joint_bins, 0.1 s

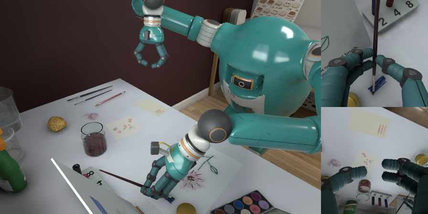R joints 125 85 -64 117 109 -98 -51, 464 -223 211, 12 5 -99, -42 91 0, 22, tips 0 -20 130, 12 19 130, -12 19 131. L joints 103 52 -59 74 -104 58 -82, 740 98 62, 48 -37 -79, -61 -79 0, 1, tips 0 10 145, 12 -9 147, -12 -8 146. Torso joints 318. Base. Camera 966 381 536, -57 -62 -54, -74 67 1

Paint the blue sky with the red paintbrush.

128 128 128 128 128 128 128 45 128 128 128 128 128 128 128 128 128 129 125 127 126 126 128 130 0 128 128 128 128 128 128 128 128 128 128 128 128 128
